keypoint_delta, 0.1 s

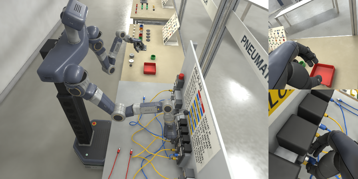R 275 998 514, 28 95 15, -6 17 -98, 20, tips 14 30 123, 23 65 125, 6 65 124, -10 42 59, -22 40 54. L 69 879 1294, 31 94 -10, -80 21 -56, 27, tips 15 -26 124, 23 -68 125, 6 -68 126, -10 -41 66, -22 -39 60. Base. Camera 1981, 2 74 68, 100 -2 0

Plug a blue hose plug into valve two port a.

R500500500501499504500501495t501497501i500501501m500501501r500500502l501500503 L500500500 B500500500
